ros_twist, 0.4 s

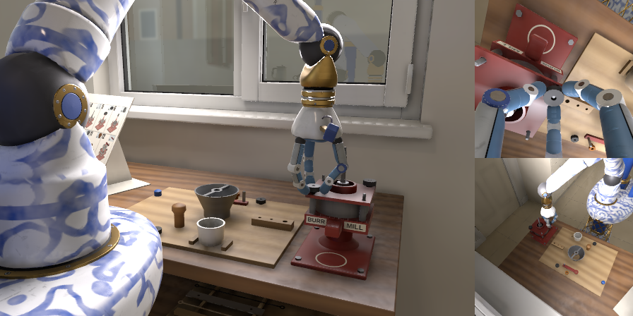R 457 -223 135, 0 0 -100, 3 100 0, 24, tips 0 -20 147, 18 10 147, -18 10 146. Camera -244 -387 352, 89 41 -23, 42 -91 0

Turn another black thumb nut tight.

twist: {linear: {x: 0.000, y: 0.000, z: 0.000}, angular: {x: 0.00, y: 0.00, z: -0.31}}
gripper: {position: 0.005}
thumb: {thumb_x: 0.000, thumb_y: 0.029, thumb_z: -0.017}
index: {index_x: -0.039, index_y: -0.023, index_z: -0.024}
middle: {middle_x: 0.039, middle_y: -0.023, middle_z: -0.024}
